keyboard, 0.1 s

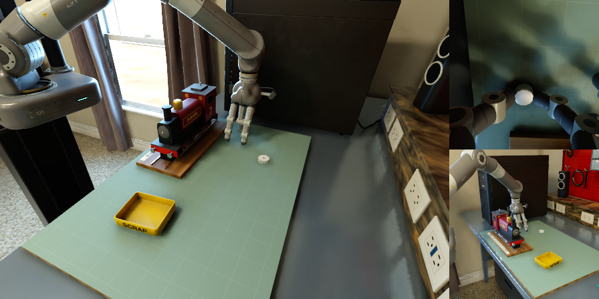R 83 420 794, 0 100 0, -40 0 -92, 20, tips 0 -23 176, 30 94 176, 0 20 178, -30 100 175. Base. Camera 456, 1 55 83, 100 -2 0

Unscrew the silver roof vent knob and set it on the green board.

> x14 thumb 0 -8 3 middle 0 12 5
